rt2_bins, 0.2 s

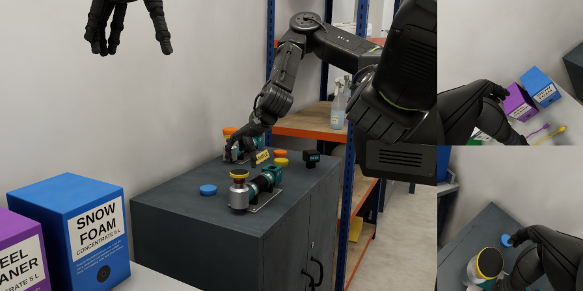R 441 -61 1046, 0 1 -100, 97 -22 0, 69, tips 12 -1 104, 20 80 105, 6 82 105, -8 34 51, -18 34 46. L 376 424 1361, 0 0 -100, -100 0 0, 81, tips 13 10 103, 18 -89 104, 3 -90 105, -11 -90 102, -24 -88 86. Base. Camera 34 833 1369, 45 -85 -27, -88 -47 -1

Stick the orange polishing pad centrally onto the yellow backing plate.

0 132 92 128 128 128 128 36 128 128 128 128 128 128 128 127 128 128 128 129 128 128 129 128 128 128 128 128 128 0 128 128 128 128 128 128 128 128 128 128 128 128 128 128 128 128 128 128
